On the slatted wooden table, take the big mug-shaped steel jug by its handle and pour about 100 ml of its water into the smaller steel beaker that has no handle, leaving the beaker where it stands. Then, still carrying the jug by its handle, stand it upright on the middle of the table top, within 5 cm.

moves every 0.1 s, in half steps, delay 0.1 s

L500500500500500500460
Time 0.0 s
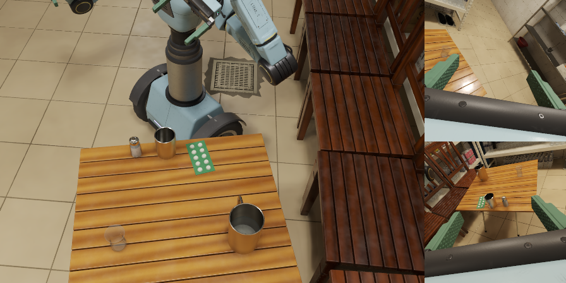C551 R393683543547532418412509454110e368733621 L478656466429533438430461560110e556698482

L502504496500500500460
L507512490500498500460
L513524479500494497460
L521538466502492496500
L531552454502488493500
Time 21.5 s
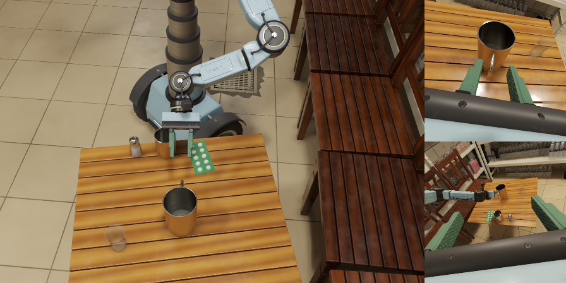C551 R393633543547532418412509454110e368683621 L484738423501556417400501499040e550683493

hold
hold
hold
hold
hold
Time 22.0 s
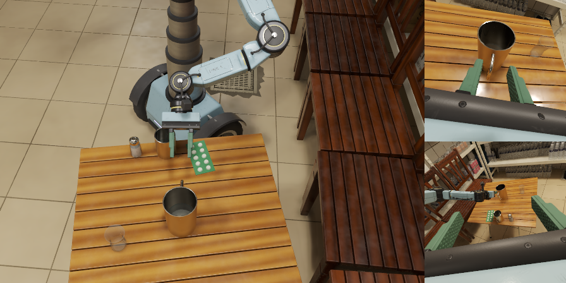C551 R393633543547532418412509454110e368683621 L484738423501556417400501499040e550683493

hold
hold
hold
hold
hold
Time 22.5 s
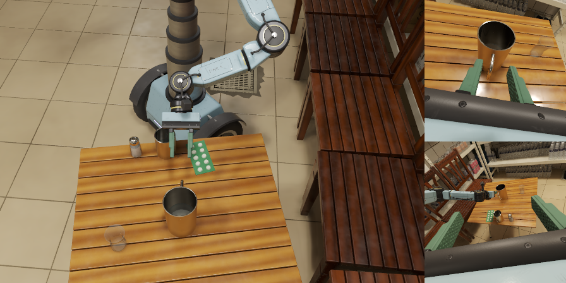C551 R393633543547532418412509454110e368683621 L484738423501556417400501499040e550683493

done
